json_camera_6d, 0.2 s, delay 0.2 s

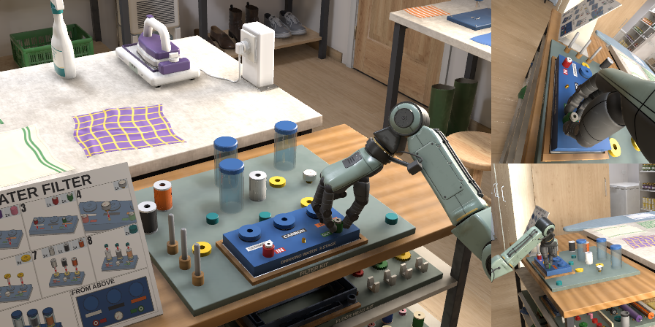R 201 125 1511, -6 88 46, -99 1 -14, 12, tips 20 42 147, 31 73 149, 6 73 149, -13 52 67. Base. Camera 927, 0 -87 -49
{"arm": {"position": [0.201, 0.125, 1.511], "rotation": [0.125, 0.468, -0.875, -0.991, 0.009, -0.136], "gripper": 0.012, "thumb": [0.020, 0.042, 0.147], "index": [0.031, 0.073, 0.149], "middle": [0.006, 0.073, 0.149], "ring": [-0.013, 0.052, 0.067]}, "base": [0.000, 0.000, 0.000]}

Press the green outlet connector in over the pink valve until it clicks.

{"arm": {"position": [0.201, 0.125, 1.511], "rotation": [0.123, 0.468, -0.875, -0.991, 0.008, -0.135], "gripper": 0.015, "thumb": [0.020, 0.041, 0.147], "index": [0.031, 0.075, 0.150], "middle": [0.006, 0.075, 0.149], "ring": [-0.013, 0.052, 0.068]}, "base": [0.000, 0.000, 0.000]}
